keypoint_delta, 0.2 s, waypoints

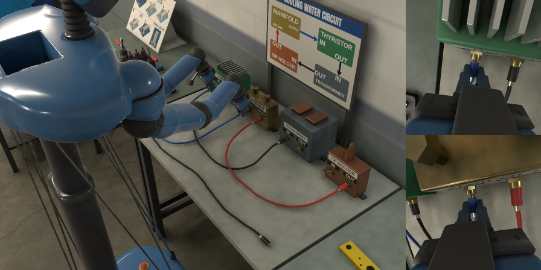R 99 1165 1595, 19 91 37, 54 22 -82, 17. L -35 1164 1801, 23 93 27, 54 11 -84, 17. Base. Camera 1223, -4 63 78, 100 6 0

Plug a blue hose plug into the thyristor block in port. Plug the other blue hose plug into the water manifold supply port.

R511500508510504486491497513 L512500507492499516510502488 B501500500
